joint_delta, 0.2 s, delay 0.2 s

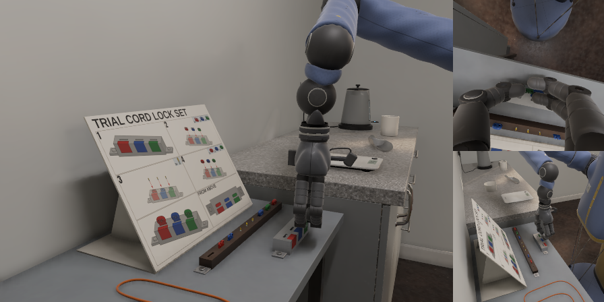R joints 113 6 -101 130 -69 13 98, 444 125 38, 0 0 -100, -44 90 0, 7, tips 0 -17 159, 15 7 159, -15 17 161. Torso joints 516. Camera 47 806 334, 67 -72 -18, -73 -69 1

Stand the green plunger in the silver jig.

R505526494488497511467493t500503498i500501499m500494497
